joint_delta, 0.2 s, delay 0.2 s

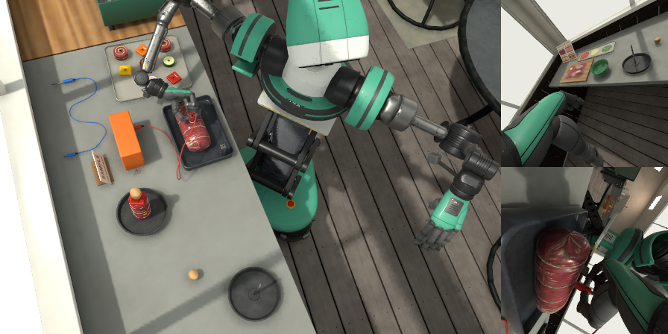R joints 83 112 -106 117 -25 82 -17, 258 -298 98, 52 79 -33, -85 53 -7, 1, tips 17 36 105, 19 57 108, 6 45 62, -11 44 56, -22 42 51. L joints -34 78 85 111 90 -98 9, 356 478 334, 0 0 -100, -100 0 0, 96, tips 15 12 123, 21 -106 124, 4 -106 125, -13 -107 122, -28 -104 102. Torso joints 265. Base. Camera 947 114 1422, -42 -11 -90, -44 89 10

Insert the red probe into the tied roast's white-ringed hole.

R502502499501500500490502t501498500i500501500m500500499r500500500l500500500 L500499500500500500499500 B500500500
